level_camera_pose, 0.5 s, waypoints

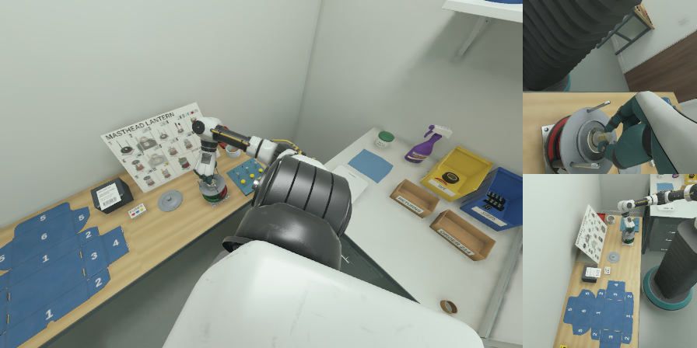R -218 618 418, -18 98 1, -11 -1 -99, 5, tips 15 33 124, 16 61 126, 7 45 63, -10 43 56, -22 42 51. Base. Head -69 54. Camera 1553, 0 81 59, 100 0 0
R445654355482598501489499401005t500500500i500500500m500500500r500500500l500500500 B500500500 E500500

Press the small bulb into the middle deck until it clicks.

R445654355483599502489500401009t500497500i499503500m500499506r500498505l500498505
